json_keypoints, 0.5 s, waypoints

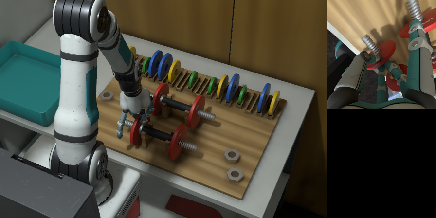R 459 70 136, 16 0 -99, 0 -100 0, 10, tips 0 -14 146, 94 -30 144, 7 10 146, -7 10 146, -89 -29 145. Base. Camera -482 -537 1354, 60 33 -73, 45 -89 -3
{"arm": {"points": [439.1, 69.6, 254.7, 458.8, 84.6, 136.4, 458.8, 54.8, 136.4], "thumb": [0.0, -14.2, 146.3], "index": [93.7, -30.5, 143.6], "middle": [7.0, 10.0, 146.5], "ring": [-7.0, 9.9, 146.5], "little": [-89.1, -28.8, 144.8]}, "base": [0.0, 0.0, 0.000]}

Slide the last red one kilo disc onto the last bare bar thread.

{"arm": {"points": [439.9, 70.5, 277.9, 459.5, 90.4, 159.5, 459.5, 50.6, 159.5], "thumb": [0.0, -18.7, 145.2], "index": [94.7, -30.5, 142.6], "middle": [10.4, 14.9, 146.0], "ring": [-11.0, 14.9, 145.9], "little": [-91.1, -29.8, 143.8]}, "base": [0.1, -0.3, 0.000]}
